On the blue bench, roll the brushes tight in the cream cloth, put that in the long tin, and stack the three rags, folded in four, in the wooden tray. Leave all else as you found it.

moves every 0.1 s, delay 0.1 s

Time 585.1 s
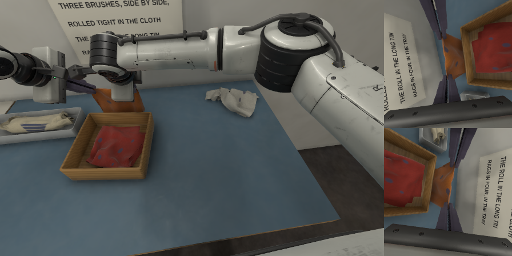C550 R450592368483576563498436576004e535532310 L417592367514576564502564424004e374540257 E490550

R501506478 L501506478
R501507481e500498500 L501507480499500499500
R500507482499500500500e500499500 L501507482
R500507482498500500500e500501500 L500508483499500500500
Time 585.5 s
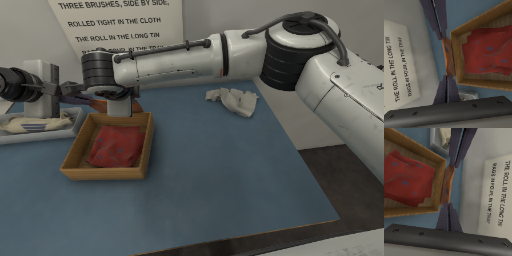C550 R450595357483576563498436577004e536532310 L417595356515576564502564423004e369541247 E490550

R501509483e499502500 L501509483498500500500
R500510483 L501510483
R500511483499500499500 L500511484499500500500
R500513484498500499500 L501513484498500500500
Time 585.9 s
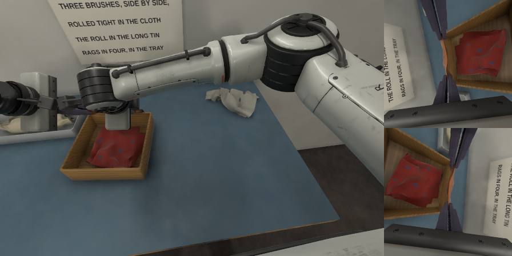C550 R450599349483577562499437578004e535533310 L417599348515577562502563422004e367542242 E490550

R500514485498500500500 L500513485498500500500
R501514485498500500500 L501514485498500500500
R501514484498500500500 L501514484498500500500
R500514484498500500500 L500514484498500500500
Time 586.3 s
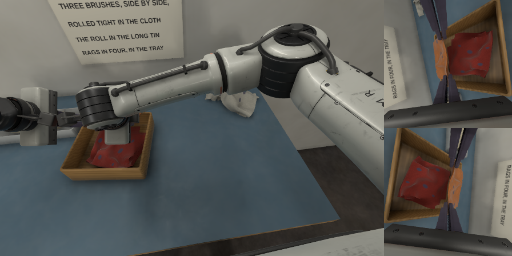C550 R451604343483578560499439579004e535535310 L417604342515578560502561421004e366543239 E490550

R500514484498500500500 L500514484498500500500
R500513484498499500500 L500513484498500500500
R501514484498499500500 L501514484498500499500
R501513484497500500500e497503499 L500514485497500500500
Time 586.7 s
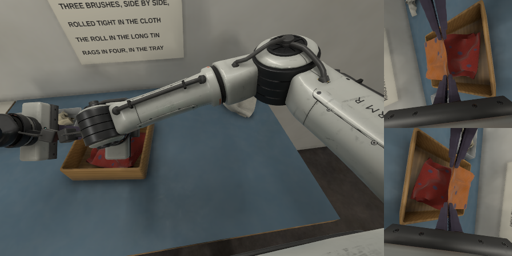C550 R451611335483580557498442581004e534540310 L417611334515580558502558419004e365544234 E490550

R500512485497500500500 L501513485497500500500
R500512487497500499500 L501512486497500500500
R500512488497500499500 L500511488497500500500
R500511489497500500500 L500511489497500500500
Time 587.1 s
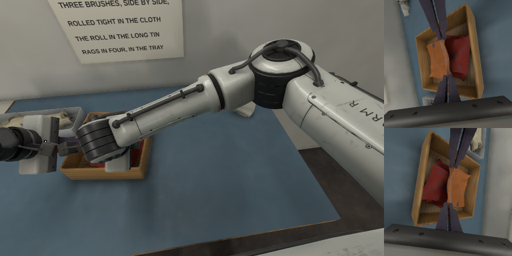C550 R451616328484583554498445584004e532541309 L418616328515583554501555416004e365545232 E490550

R500510489497500500500 L501511489497500499500e499497497
R501510490497500500500 L501510490497500499500
R501509491497500500500 L500508491497500500500
R500506495 L500505494
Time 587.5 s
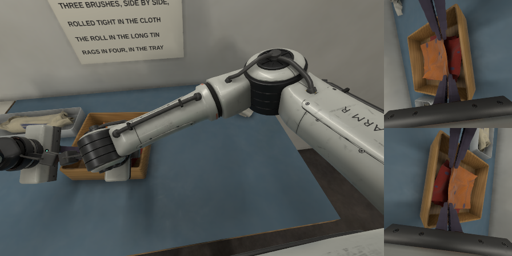C550 R451621324484585550498449586004e532543309 L418621324515585551502551414004e364544231 E490550

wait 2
R500499500
hold
L500500500
R500500500
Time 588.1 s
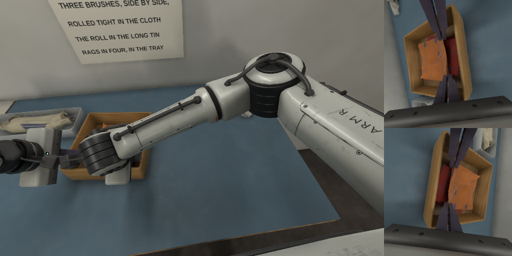C550 R451622323484586549498450587004e532544309 L418622322515585550502550413004e364545230 E490550

R500501499499500500500 L500502499499499500500
R500504498497500500500 L500504498497499500500
R500504498497500500500 L500504498497500500500
hold
R500501499 L500500500499500500500
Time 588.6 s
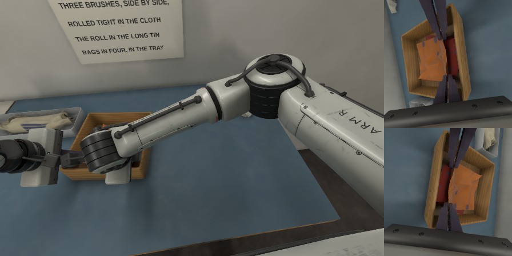C550 R451623322484587547499453588004e532545309 L418623321515587547502547412004e365545231 E490550

hold
L500500500
hold
R500500500500500500510 L500500500500500500510
R500499501500500500504 L500500501500500500503
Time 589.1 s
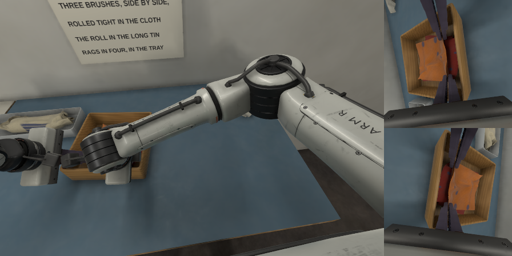C550 R451623322484587546499453588004e532545309 L418623322515587547502547412004e365545232 E490550

R500499502500499500507 L500499502500500500506
R500499502 L500499502
R500499502500500500510 L500499502
R500499502 L500499502
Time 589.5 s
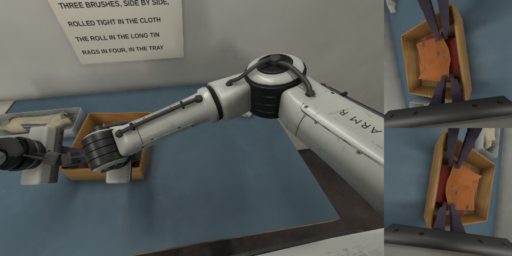C550 R451623323483587546498453588016e533545309 L418623322515587547502547412010e365545232 E490550

R500499502 L500499502500500500506
hold
hold
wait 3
R500497496499500500500 L500497496499500500500
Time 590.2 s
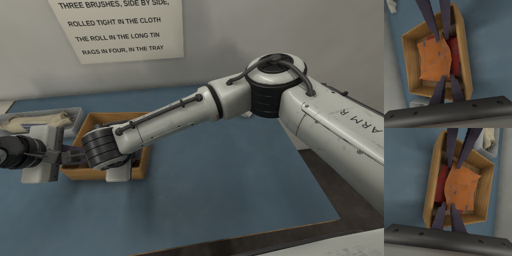C550 R451623323483587546498453588016e533545309 L418623323515587547502547412016e365545233 E490550

R501494493497500500500 L500494493498500500500
R501491494497500500500 L500491493497500500500
R500489495497500500500 L500489495497500500500
R500486496497500500500 L500487496497500500500
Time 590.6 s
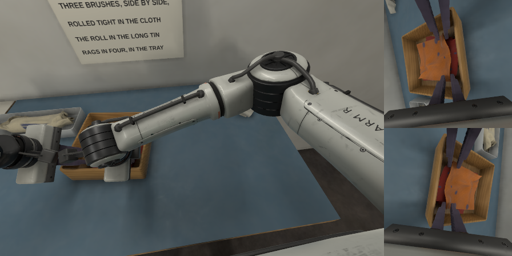C550 R451620321483588544498455590016e534544309 L418620321515589544502544410016e365544232 E490550

R500484497496500500500 L500485497496500500500
R500480498496500499500 L500479498496500500500
R500476499495500499503 L501475499495500499500
R500473499495500500500 L501473499495500499500
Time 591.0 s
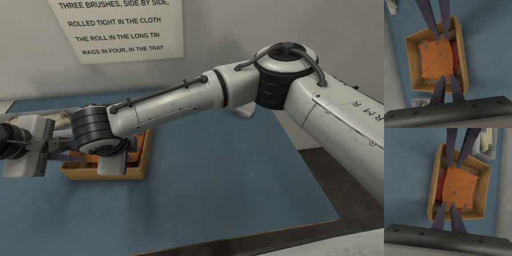C550 R451613320484591539498461592016e535540310 L418613319514591539502540408016e364542232 E490550

R501473501496500500505e504484501 L500473500496500500503e501496505
R504475505 L500478501e501492506
R509479509500499499500 L501483502499499500504
R517481516501498499500 L503485505
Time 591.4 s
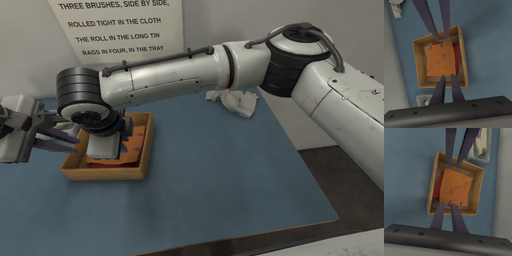C550 R452602321484593533498466594021e537535311 L418602319515593534502534406016e365539234 E490550

R524480525501498499504 L504487506500498500500
R530482531501497498500 L504488508
R533484535501496497503 L505489508500498500500
R535486537502496497500 L506489509501498500500
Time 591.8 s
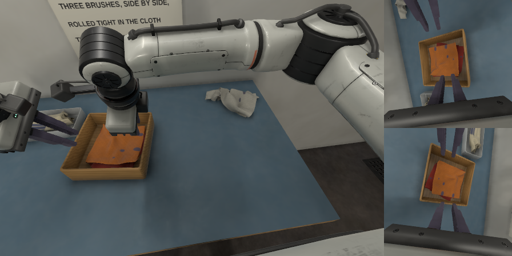C550 R464592332484593534493464593028e551530313 L420595322514593534505534406020e366537239 E490550

R536488538502497497500 L506490509501497500504
R534491536502497498500e529496500 L507492509
R532495535502497498504e525496499 L507494509500498500505
R530498533501497497500e522497498 L507495508
